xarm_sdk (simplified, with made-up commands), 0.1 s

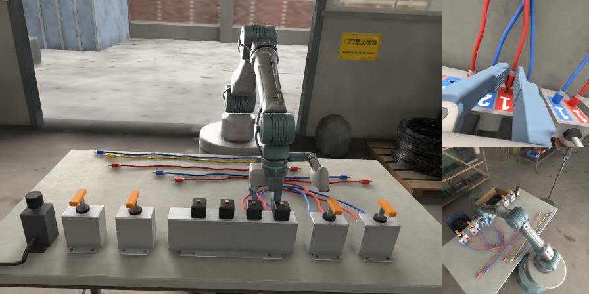R 683 53 849, 0 5 -100, 1 100 5, 13. Base. Camera 1417 -108 1369, -91 2 -40, 1 100 4
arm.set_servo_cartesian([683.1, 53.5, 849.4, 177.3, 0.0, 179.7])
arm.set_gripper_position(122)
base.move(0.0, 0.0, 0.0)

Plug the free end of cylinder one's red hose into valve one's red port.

arm.set_servo_cartesian([693.9, 53.2, 850.0, 177.1, 0.4, 179.7])
arm.set_gripper_position(0)
